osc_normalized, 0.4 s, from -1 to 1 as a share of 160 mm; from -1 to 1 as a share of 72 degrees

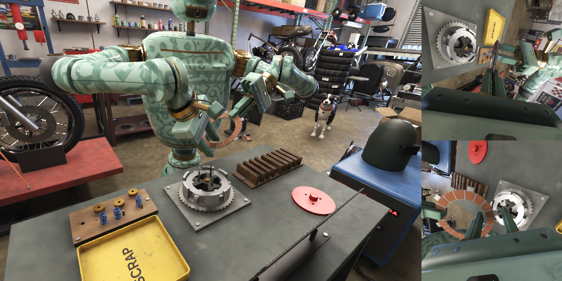R 517 -89 1061, -11 57 -81, 64 -58 -50, 40. L 467 -2 1115, 18 -80 -58, 11 -57 81, 3. Base. Camera 951 -299 1304, -81 39 -43, 40 91 6

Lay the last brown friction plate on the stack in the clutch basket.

[-0.003, 0.004, -0.005, 0.000, 0.000, 0.000, 0.93, 0.000, 0.000, 0.000, 0.000, 0.000, 0.000, 1.00, 0.000, 0.000, 0.000]
